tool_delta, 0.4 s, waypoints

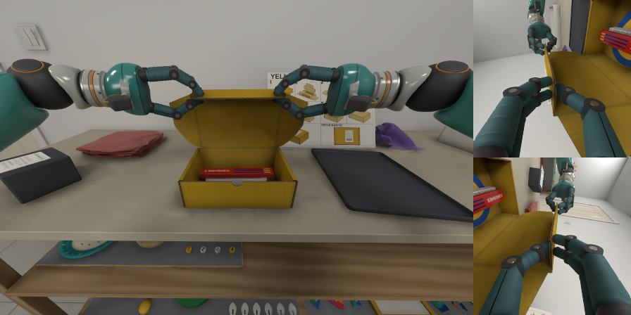R 92 37 346, -95 7 31, -13 -98 -16, 0, tips 0 -9 146, 12 8 146, -12 8 146. L -85 38 349, 95 9 31, -15 98 17, 0, tips 0 11 145, 12 -7 146, -12 -6 146. Base. Head 0 28. Camera 1060, 0 47 88, 100 0 0

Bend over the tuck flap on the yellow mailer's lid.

R490518498500499553526t500485500i500514501m500514500 L489483498499500447527t500513500i500482499m500482500 B500500500
